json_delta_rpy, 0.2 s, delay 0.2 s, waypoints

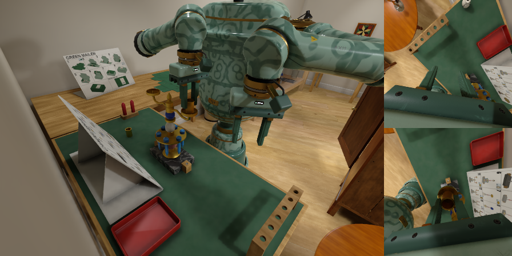R 398 104 301, 0 0 -100, 100 -5 0, 29. L 401 318 282, 0 0 -100, 64 -77 0, 50. Base. Camera 756 485 546, -59 -60 -54, -73 69 3

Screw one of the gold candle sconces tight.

{"right": {"position": {"x": 1.0, "y": 0.2, "z": -0.5}, "rotation": {"roll": -0.4, "pitch": 0.2, "yaw": -50.1}, "grip": 0.00}, "left": {"position": {"x": 0.4, "y": 0.4, "z": -0.2}, "rotation": {"roll": -0.1, "pitch": 0.1, "yaw": 0.4}}, "base": {"forward": -0.4, "left": 0.2, "turn_left": 0.0}}
